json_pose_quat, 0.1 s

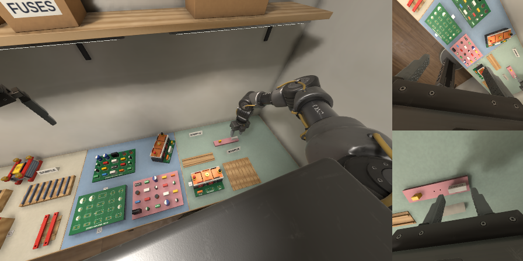R 528 -466 76, 0 0 -100, -9 -100 0, 54. L 420 290 559, 0 0 -100, 50 -87 0, 110. Base. Head -20 52. Camera 121 -26 796, 58 -21 -79, -34 -94 0
{"right": {"position": [0.528, -0.466, 0.076], "rotation": [0.001, -0.999, 0.044, -0.001], "gripper": 0.054}, "left": {"position": [0.420, 0.290, 0.559], "rotation": [0.000, 0.966, 0.258, -0.001], "gripper": 0.110}, "base": [0.000, 0.000, 0.000], "head": [-0.350, 0.908]}

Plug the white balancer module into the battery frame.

{"right": {"position": [0.527, -0.466, 0.062]}, "left": {"position": [0.420, 0.290, 0.558]}}
